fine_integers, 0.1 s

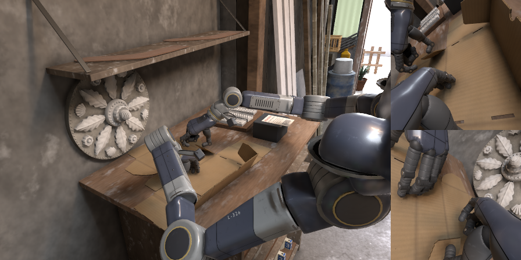R 655 -41 45, 24 -1 -97, 55 83 13, 29, tips 19 17 107, 16 78 107, 6 43 74, -10 40 66, -21 39 59. L 558 98 16, 3 -3 -100, -30 95 -4, 96, tips 15 12 123, 21 -106 124, 5 -99 126, -13 -107 122, -28 -104 102. Base. Camera -6 631 559, 63 -65 -42, -73 -68 -6
65530,-4092,4504,8586,27728,924,2925,1869,1659,10664,1628,7826,10723,619,4342,7400,-990,4027,6583,-2097,3906,5946,55816,9825,1560,-4810,30752,-592,9600,1512,1169,12266,2108,-10580,12415,464,-9946,12608,-1256,-10671,12162,-2813,-10438,10221,0,0,0

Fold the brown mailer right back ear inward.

64691,-6502,8459,8592,27769,931,2994,1569,1559,10664,1642,7837,10713,620,4349,7444,-993,4037,6542,-2144,3921,5911,55604,10004,-787,-4714,31037,-35,9579,1265,771,12314,2097,-10514,12418,464,-10446,12708,-1252,-10688,12155,-2813,-10438,10222,1,8,2
